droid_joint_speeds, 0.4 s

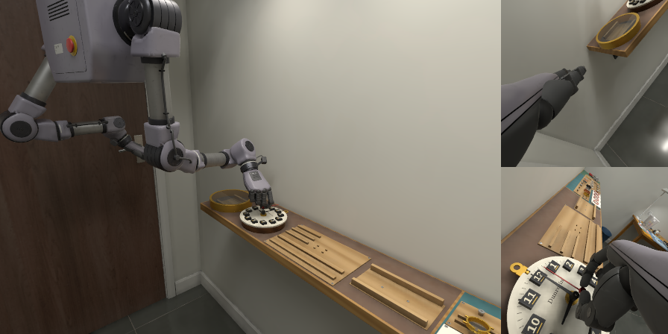R joints -3 -5 84 -41 -98 118, 331 -350 55, 1 -6 -100, -44 -90 4, 0, tips 15 37 108, 22 56 109, 5 44 64, -12 42 58, -28 39 52. L joints -40 10 131 27 -58 -33, 241 239 108, 0 0 -100, -82 57 0, 29, tips 56 -104 75, 30 -143 96, 5 -153 102, -20 -145 97, -44 -123 85. Torso joints 660. Base. Camera -420 -855 466, 77 57 -28, 60 -80 0

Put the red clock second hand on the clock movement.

[-0.05, -0.01, 0.00, -0.05, 0.16, 0.01, 1.00, 0.000, 0.000, 0.000, 0.000, 0.000, 0.000, 0.000, 0.000, 0.000, 0.000, 0.000, 0.000, 0.000, 0.000, 0.000, 0.00, 0.00, 0.00, 0.00, 0.00, 0.00, 0.70, 0.000, 0.000, 0.000, 0.000, 0.000, 0.000, 0.000, 0.000, 0.000, 0.000, 0.000, 0.000, 0.000, 0.000, 0.000, 0.000, 0.000, 0.000, 0.000]
